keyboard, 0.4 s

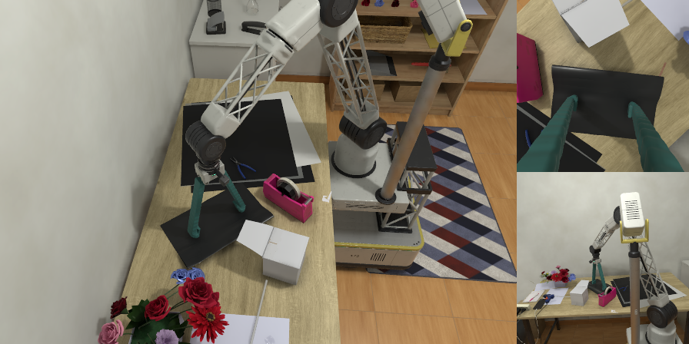R -157 1189 785, 0 100 1, -82 0 -57, 170. Camera 1206, 0 76 65, 100 0 0

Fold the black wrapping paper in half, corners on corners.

> d16 s41 x1
